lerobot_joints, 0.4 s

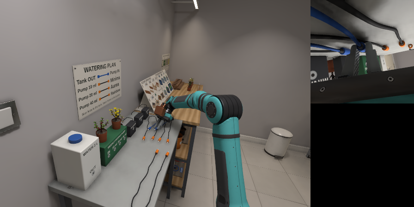R joints 75 20 93 40 99 -129, 370 -613 870, 50 59 -64, -76 65 0, 14. Camera 435 368 1420, -4 -93 -35, -100 2 6
{"j1.pos": 75.2, "j2.pos": 19.6, "j3.pos": 93.0, "j4.pos": 40.2, "j5.pos": 99.0, "j6.pos": -129.4, "grip.pos": 13}

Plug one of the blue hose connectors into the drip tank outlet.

{"j1.pos": 75.4, "j2.pos": 18.4, "j3.pos": 91.7, "j4.pos": 41.1, "j5.pos": 100.2, "j6.pos": -127.2, "grip.pos": 0}
